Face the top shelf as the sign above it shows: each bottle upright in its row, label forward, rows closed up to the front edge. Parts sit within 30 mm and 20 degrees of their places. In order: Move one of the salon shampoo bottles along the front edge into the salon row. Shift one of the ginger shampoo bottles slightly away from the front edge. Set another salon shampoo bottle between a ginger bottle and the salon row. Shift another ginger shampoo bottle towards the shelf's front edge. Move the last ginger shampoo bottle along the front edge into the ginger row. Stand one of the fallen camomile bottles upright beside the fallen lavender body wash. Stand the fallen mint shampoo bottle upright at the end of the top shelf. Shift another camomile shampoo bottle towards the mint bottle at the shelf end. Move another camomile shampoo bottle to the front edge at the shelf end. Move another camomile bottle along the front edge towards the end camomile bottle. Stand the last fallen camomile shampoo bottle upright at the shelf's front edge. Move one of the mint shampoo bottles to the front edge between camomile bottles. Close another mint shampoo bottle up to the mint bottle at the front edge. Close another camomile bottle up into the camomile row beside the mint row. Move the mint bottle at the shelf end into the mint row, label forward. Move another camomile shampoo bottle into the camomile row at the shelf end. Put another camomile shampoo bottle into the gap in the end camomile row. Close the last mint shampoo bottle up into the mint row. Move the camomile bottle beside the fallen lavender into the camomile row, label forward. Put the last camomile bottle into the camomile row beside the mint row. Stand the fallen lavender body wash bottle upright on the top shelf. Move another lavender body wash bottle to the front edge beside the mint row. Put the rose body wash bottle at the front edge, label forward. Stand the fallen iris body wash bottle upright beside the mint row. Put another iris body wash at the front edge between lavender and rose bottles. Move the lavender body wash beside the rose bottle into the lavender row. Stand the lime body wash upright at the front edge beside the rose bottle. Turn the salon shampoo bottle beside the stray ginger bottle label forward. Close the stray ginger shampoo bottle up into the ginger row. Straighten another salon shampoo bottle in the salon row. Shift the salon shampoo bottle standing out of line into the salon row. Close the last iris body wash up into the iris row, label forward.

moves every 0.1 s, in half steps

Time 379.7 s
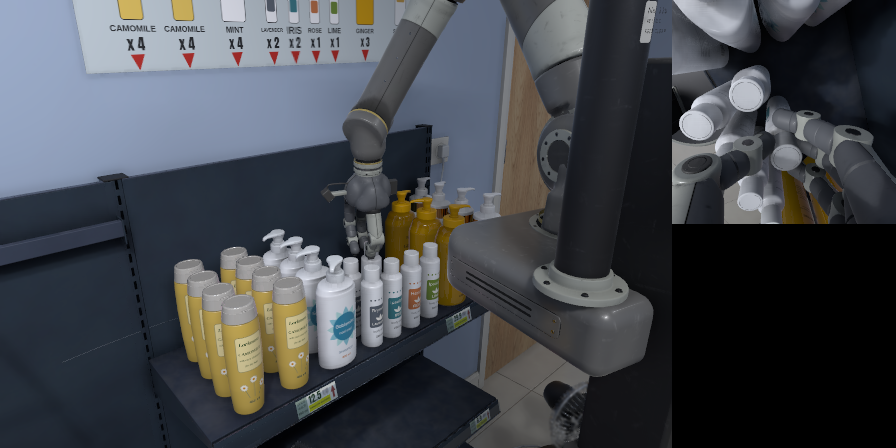C519 R517599496500599511476489596021t500479674i530497672m500524678r470514678e565451455

hold
hold
hold
hold
R501498497500502500500
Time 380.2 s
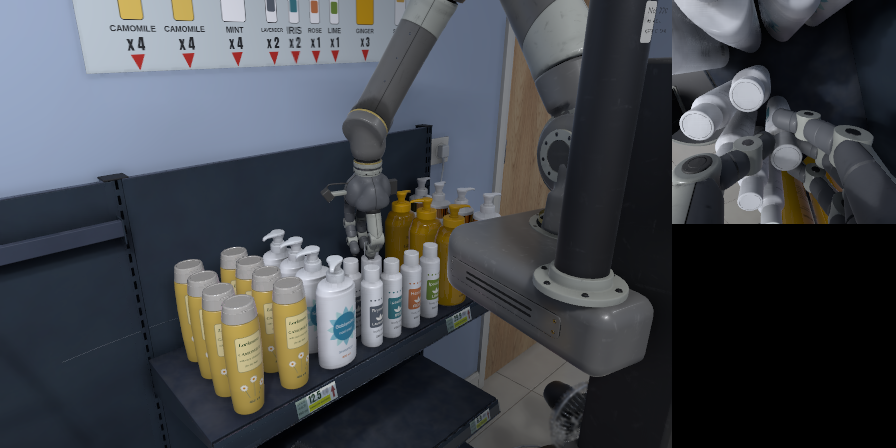C519 R517599496500599511476489596021t500479674i530497672m500524678r470514678e565451455

R506496493500506500500
R510498489500510500500
R508504488500510500500
R504510489500506500500
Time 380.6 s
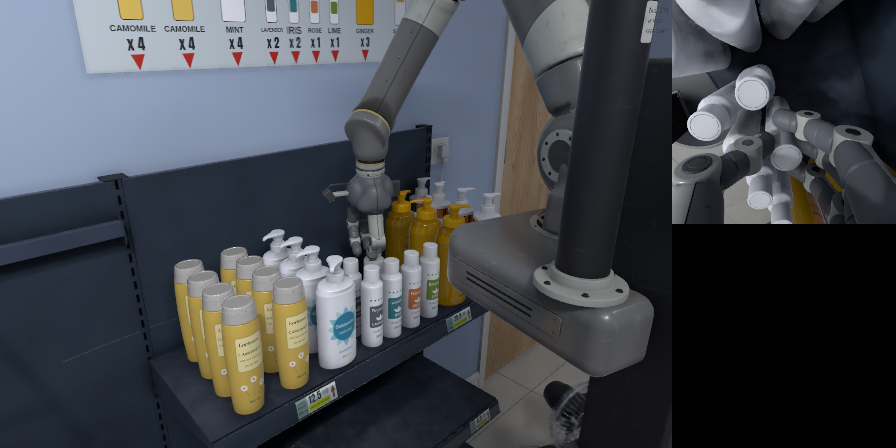C519 R518599494500599511481489598021t500479674i530497672m500524678r470514678e565450454

R501518493
R501522497t500516494m500484494r500487495
Rt500505498m500494498r500496498
R501502502t500499500i500501500m500501500r500501500
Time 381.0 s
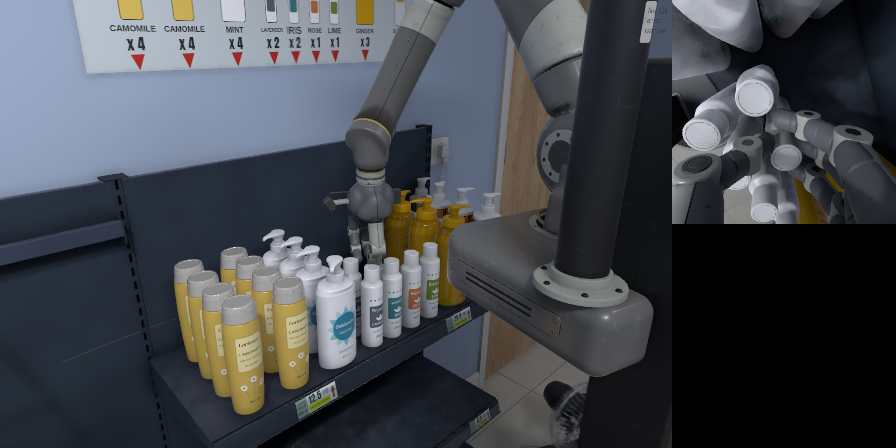C519 R518603493500599511482490598023t500478674i530497672m500524678r470514678e563452455

R501500502t500498500i500502500m500502500r500502500
Rt500497500i500504501m500503500r500503500
R499500503t500496500i500505501m500504500r500503500
Rt500487500i500520503m500511499r500515499
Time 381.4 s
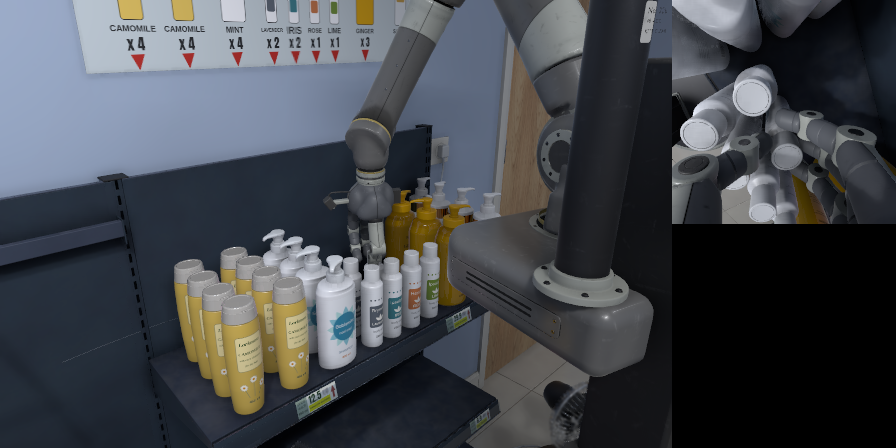C519 R518603494500599511482489598029t500475674i530500673m500528678r470518678e563452455

Rt500489501i500521504m500508500r500516500
Rt500494501i500523504m500503500r500512500
Ri500517503m500498500r500505500
Ri500512502r500501500
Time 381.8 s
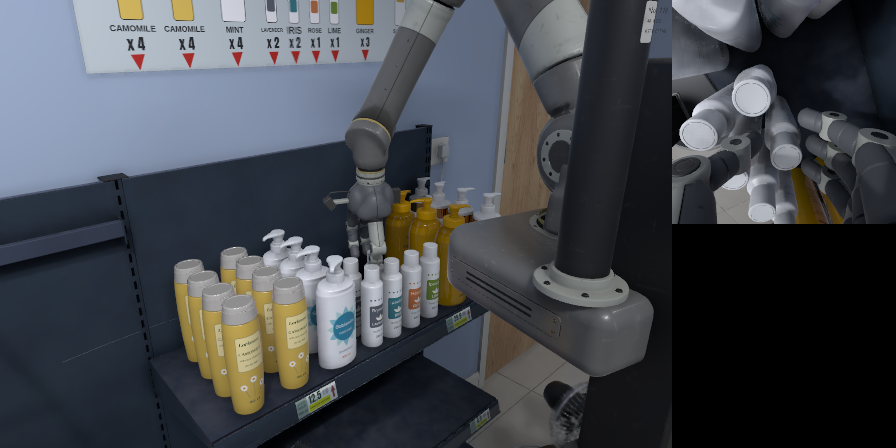C519 R518603494500599511482489598045t500466675i530525677m500534678r470532678e563452455

hold
hold
hold
R500486500
